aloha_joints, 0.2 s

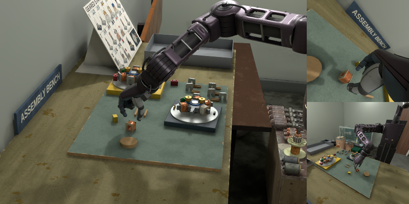R joints 91 32 -112 92 49 -72 86, 584 -151 58, -4 -17 -99, 97 -26 0, 20, tips 13 16 105, 13 63 105, 5 36 62, -8 34 56, -18 33 50. Torso joints 676. Base. Camera 245 1136 734, 19 -88 -43, -97 -22 3
[1.590, 0.559, -1.957, 1.606, 0.863, -1.255, 1.501, 0.25, 0.013, 0.016, 0.105, 0.013, 0.063, 0.105, 0.005, 0.036, 0.062, -0.008, 0.034, 0.056, -0.018, 0.033, 0.050, 0.676, 0.000, 0.000, 0.000]

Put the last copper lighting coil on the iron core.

[1.584, 0.553, -1.958, 1.598, 0.862, -1.256, 1.499, 0.25, 0.013, 0.016, 0.105, 0.013, 0.063, 0.105, 0.005, 0.036, 0.062, -0.008, 0.034, 0.055, -0.017, 0.033, 0.050, 0.676, 0.000, 0.000, 0.000]
